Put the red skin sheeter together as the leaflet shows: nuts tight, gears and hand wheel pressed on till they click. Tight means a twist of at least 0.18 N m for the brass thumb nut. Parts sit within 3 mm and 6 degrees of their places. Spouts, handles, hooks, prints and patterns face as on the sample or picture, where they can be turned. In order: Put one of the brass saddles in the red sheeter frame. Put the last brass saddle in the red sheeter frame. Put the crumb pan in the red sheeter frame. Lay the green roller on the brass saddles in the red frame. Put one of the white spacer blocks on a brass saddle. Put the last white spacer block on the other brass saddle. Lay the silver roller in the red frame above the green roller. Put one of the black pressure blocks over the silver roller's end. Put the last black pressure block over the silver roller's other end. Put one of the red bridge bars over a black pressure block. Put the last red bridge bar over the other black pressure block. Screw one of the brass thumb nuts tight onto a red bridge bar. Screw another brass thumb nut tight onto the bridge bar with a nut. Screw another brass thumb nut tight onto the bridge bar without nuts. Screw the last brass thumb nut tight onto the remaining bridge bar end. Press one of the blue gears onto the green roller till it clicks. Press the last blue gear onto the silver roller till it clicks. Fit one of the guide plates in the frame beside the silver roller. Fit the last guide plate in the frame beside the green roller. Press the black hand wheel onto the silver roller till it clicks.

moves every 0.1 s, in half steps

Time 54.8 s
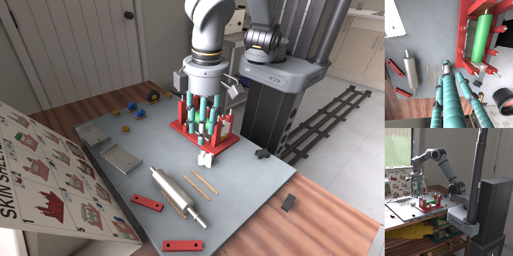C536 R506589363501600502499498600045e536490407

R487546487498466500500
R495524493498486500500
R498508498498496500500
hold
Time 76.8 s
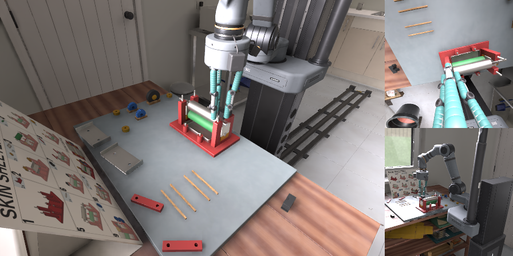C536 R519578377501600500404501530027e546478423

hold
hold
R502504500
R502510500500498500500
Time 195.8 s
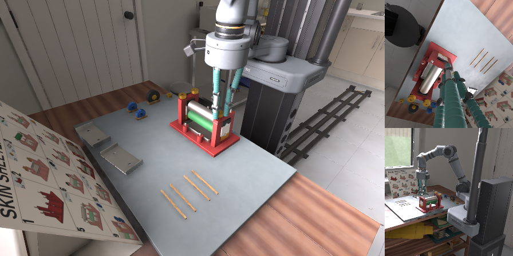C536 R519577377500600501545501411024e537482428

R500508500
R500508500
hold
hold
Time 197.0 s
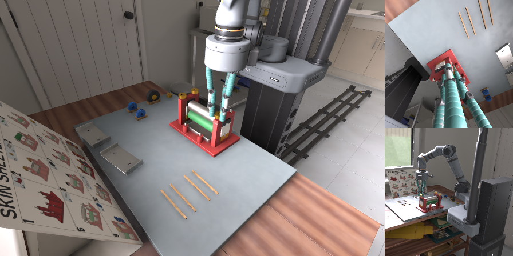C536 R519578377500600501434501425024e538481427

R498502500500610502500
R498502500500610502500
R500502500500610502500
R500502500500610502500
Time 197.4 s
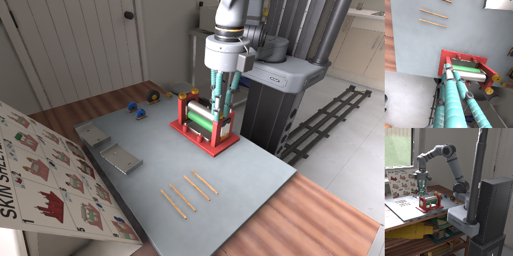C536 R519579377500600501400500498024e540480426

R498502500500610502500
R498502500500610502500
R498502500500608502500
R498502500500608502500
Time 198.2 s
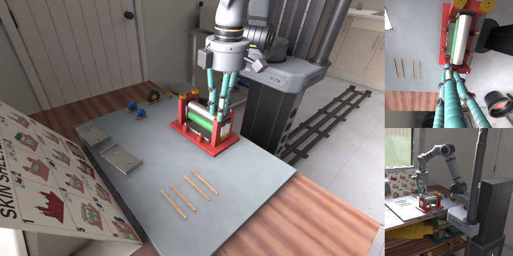C536 R519579377500600500507500600024e544479424

R498502500500608502500
R498502500500608500500
R498502500500610500500
R498502500500610502500
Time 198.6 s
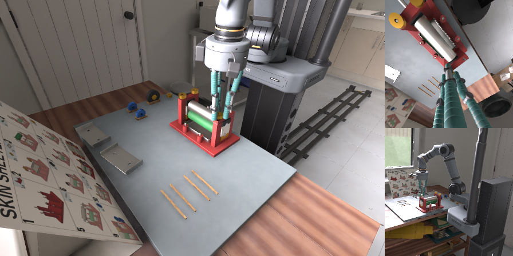C536 R519579377500600500578500563024e546479422

R498502500500608502500
R498502500500610500500
R498502500500610500500
R498502500500606502500
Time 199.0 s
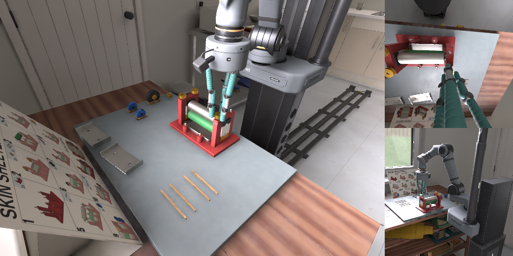C536 R519579377500600500599500486024e549479421

R498502500500590502500
R498502500500570500510
R498502500500544500509
R498502500500522502500
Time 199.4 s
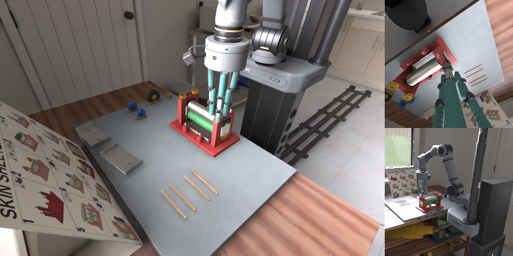C536 R519579377500600500578500437032e550479419

R500500500500508502500
R502498500
hold
hold
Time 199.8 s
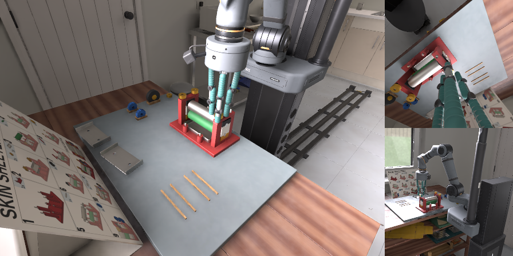C536 R519579377500600500575501434033e551479419

hold
hold
R500500500500472500500
R500500500500442500500
R500500500500418500500
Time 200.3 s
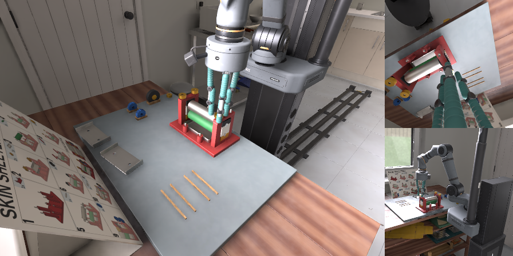C536 R519579377499600500588501452033e551479420

R500500500500400500500
R500500500502392500500
R500500500502392498500
R500500500500392498500
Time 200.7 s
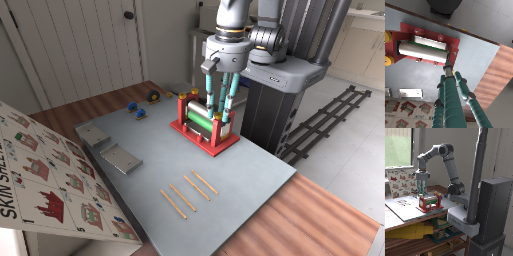C536 R519579377500600501596500527033e548479421

R498500500500390498500e481500512
R500500500500390500500
R500502500500390500500
R502500500500390500500
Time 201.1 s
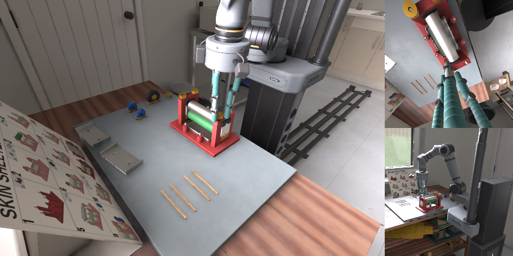C536 R519579377500600501545500589033e545479423

R500500500500392498500
R498500500502392498500
R498500500502392500500
R502500500500390500500
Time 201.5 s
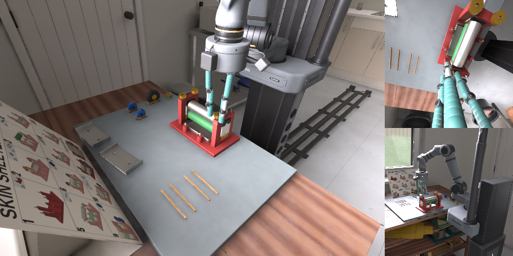C536 R519579377500600501465499594033e543479424

R502500500500390498500
R500500500500392498500
R498500500500392500500
R500500500502390500500
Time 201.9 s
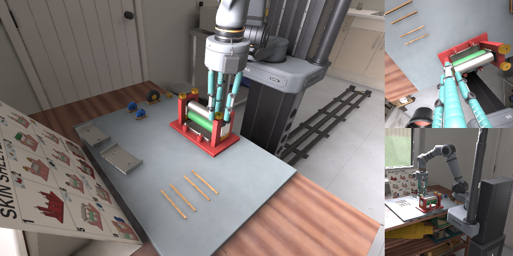C536 R519579377500600501408499538033e541480425

R500500500502390500500
R500500500500392500500
R500500500500392498500
R500500500502390498500
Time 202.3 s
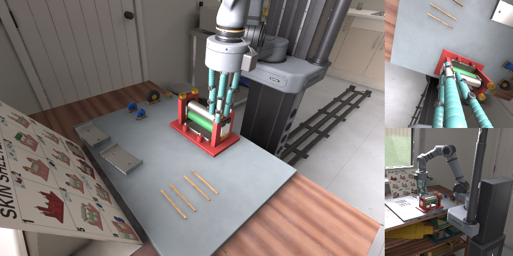C536 R519579377500600501409500458033e539480426

R500500500502390500500
R500500500500392500500
R500500500500392500500
R500500500500390500500
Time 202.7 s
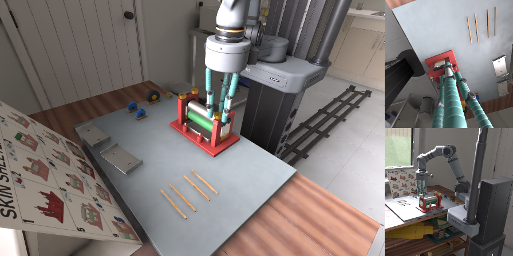C536 R519579377499600501469501405033e538481427

R500500500500394500500
R500500500500410500500
R500500500500428500480
R500500500502456500500
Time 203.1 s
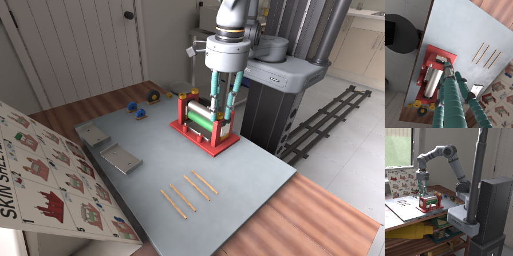C536 R519579377499600500536501407033e537481428

R500500500502478500500
hold
hold
hold
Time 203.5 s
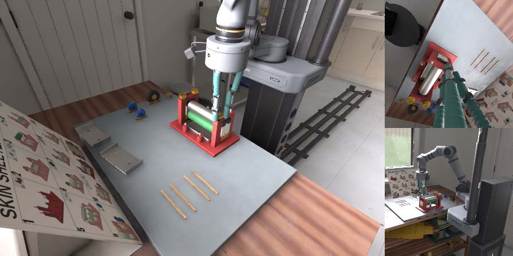C536 R519579377499600501546501411024e537482427

hold
hold
hold
R500500500498528500500
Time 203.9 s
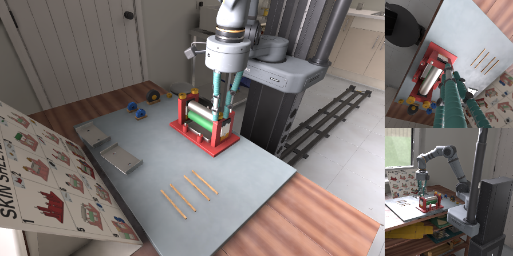C536 R519579377499600501543501410023e537482427

R500500500498558500500
R500500500500582500500
R498500500498600500500
R498500500498608500500
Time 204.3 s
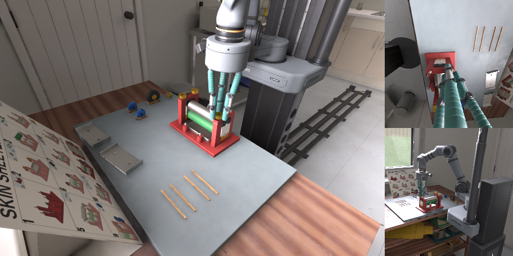C536 R519579377500600501479501402023e538481427

R498500500500610500500
R498500500500610500500
R498500500498608502500
R498500500500608502500
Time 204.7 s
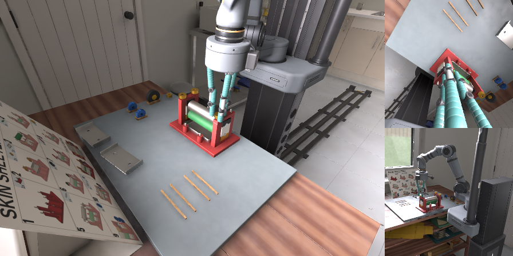C536 R519579377500600501414500449023e539481426

R498500500500610500500
R498500500498610502500
R498500500500610502500
R498500500500608502500
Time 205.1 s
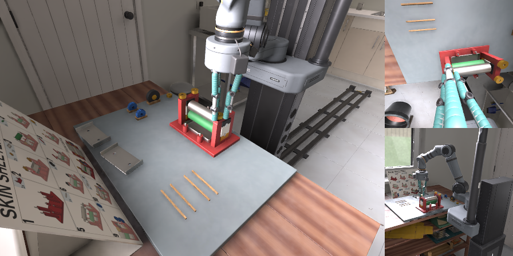C536 R519579377500600501404500529023e540480425

R498500500500608502500
R498500500500610502500
R498500500500610502500
R498500500500610502500
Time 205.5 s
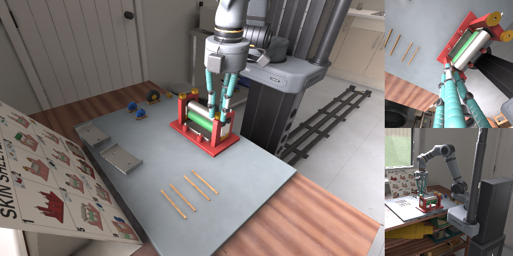C536 R519579377501600501456499590023e542480424

R498500500500608502500
R498500500500608502500
R498500500500610502500
R498500500500610502500
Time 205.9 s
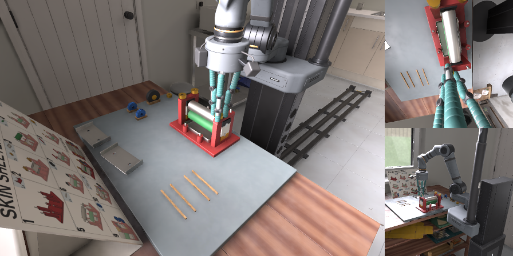C536 R519579377501600500537499593023e544479423

R498500500500608502500
R498500500500608502500
R498500500500610502500
R498500500500610502500
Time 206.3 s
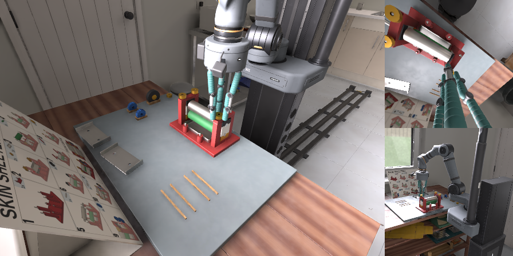C536 R519579377501600500593499536023e547479422

R498498500502608502500e509500495
R498498500502608502500
R498498500502606502500
R498498500502592502500
